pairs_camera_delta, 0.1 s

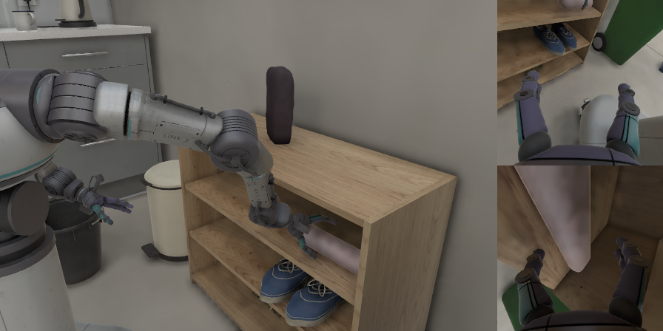R 173 169 876, 82 45 36, 47 -88 4, 80, tips 0 -47 96, 8 45 97, -8 45 97. L -321 122 934, 89 46 -4, -16 21 -97, 83, tips 0 50 96, 8 -49 97, -8 -49 97. Camera 978, -2 -92 -38

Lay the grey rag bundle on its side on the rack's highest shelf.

R: position x=-30 y=-12 z=-15 rotation rx=-0.2 ry=+0.1 rz=-0.3 grip=+1 thumb thumb_x=+0 thumb_y=+0 thumb_z=+0 index index_x=+0 index_y=+1 index_z=+0 middle middle_x=+0 middle_y=+0 middle_z=+0
